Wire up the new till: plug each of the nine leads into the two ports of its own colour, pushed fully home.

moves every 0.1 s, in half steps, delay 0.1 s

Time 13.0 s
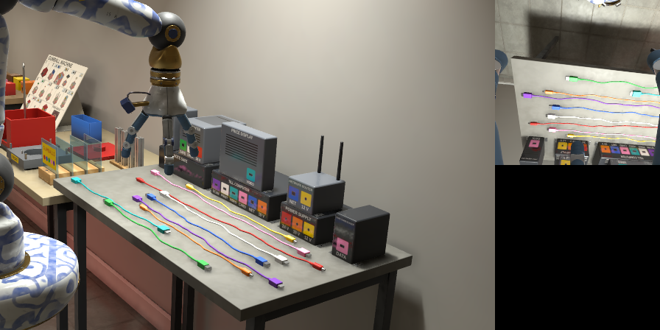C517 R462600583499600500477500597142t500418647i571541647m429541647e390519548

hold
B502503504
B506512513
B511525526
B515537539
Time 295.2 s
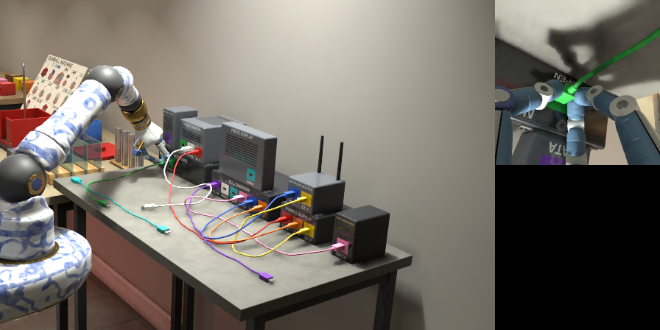C517 R442659773537585537435495576013t500469644i505502645m493502646e416580672

Rt500497501m504500498
Rt500510502m506498496
Rt500515502m508497494
Rm510496493
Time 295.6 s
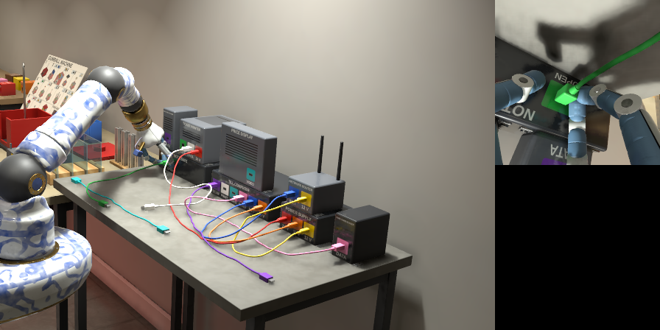C517 R443659773537585537435495576019t500462645i506504645m494503645e416580672

Rt500505500m511495492
Rm512495492
Rm507497496
Rt500499500m502498499
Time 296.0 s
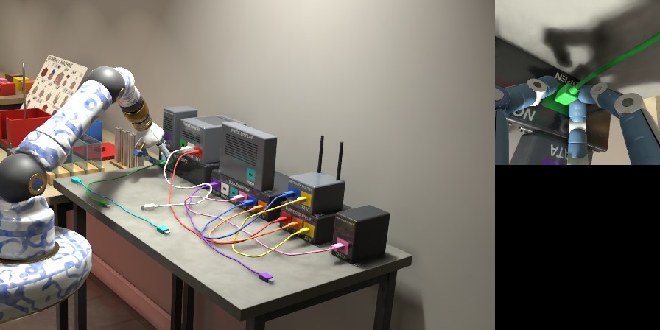C517 R443659773537585537435495576014t500469645i508504646m496503643e416580672

R499498496t500498501m501499500
R490486491t500497501m500499500
R479472482t500498501m501499500
R465460466
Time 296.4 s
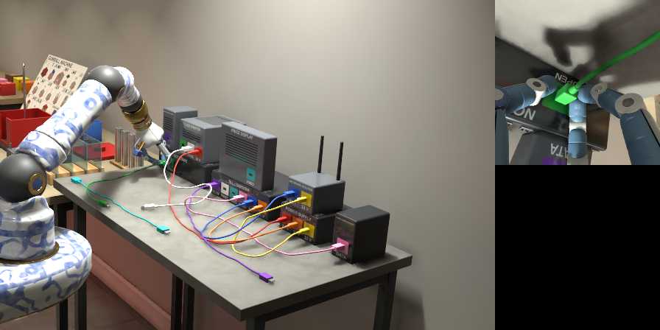C517 R441657772537585537435495576016t500467646i508504646m495503645e415577670

R451458452500502500500
R443462440500512500500
R441470434498524501500
R444482437498532501500
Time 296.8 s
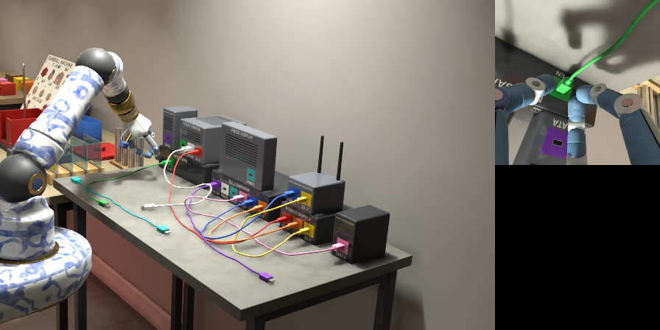C517 R431649761540585535440495580016t500467646i507503646m494502645e408564661

R453494445496538501500
R459500451496538501500
R464502453498538501500
R469502454498538501500
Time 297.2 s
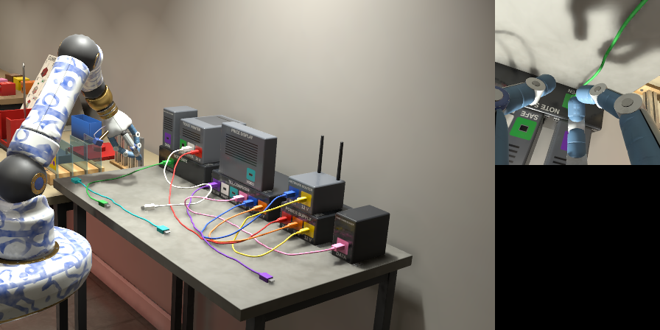C517 R421648749547585522463496593016t500467646i507503646m494502645e400559660

R474504452499540503500e488498502
R480506450499540503500
R486504450498538501500
R488504449496536501500
